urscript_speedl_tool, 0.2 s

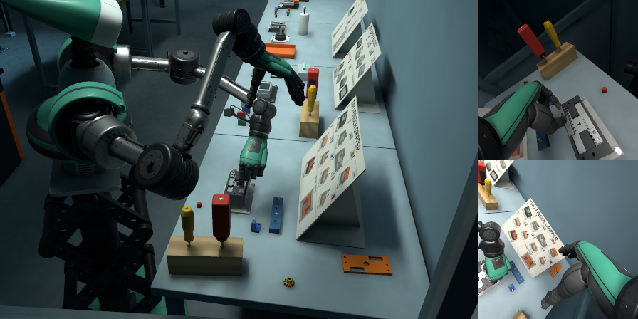R 80 463 949, 0 100 0, 96 0 28, 96, tips 15 -12 123, 21 106 124, 4 106 125, -13 107 122, -28 104 102. L 15 787 1072, -15 99 3, 18 0 98, 8, tips 15 -30 124, 15 -64 125, 7 -44 64, -9 -41 57, -20 -39 54. Base. Camera 883, 0 55 83, 100 0 0

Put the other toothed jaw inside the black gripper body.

speedl(in_tool([0.000, 0.000, 0.000, 0.00, 0.00, 0.00]), a=5) # right
rq_move(0) # right
set_thumb([0.000, 0.000, 0.000]) # right
set_index([0.000, 0.000, 0.000]) # right
set_middle([0.000, 0.000, 0.000]) # right
set_ring([0.000, 0.000, 0.000]) # right
set_little([0.000, 0.000, 0.000]) # right
speedl(in_tool([-0.019, 0.003, 0.019, -0.09, 0.51, -0.02]), a=5) # left
rq_move(255) # left
set_thumb([0.000, 0.000, 0.000]) # left
set_index([0.000, 0.000, 0.000]) # left
set_middle([0.000, 0.000, 0.000]) # left
set_ring([0.000, 0.000, 0.000]) # left
set_little([0.000, 0.000, 0.000]) # left
set_base([0.000, 0.000, 0.00])
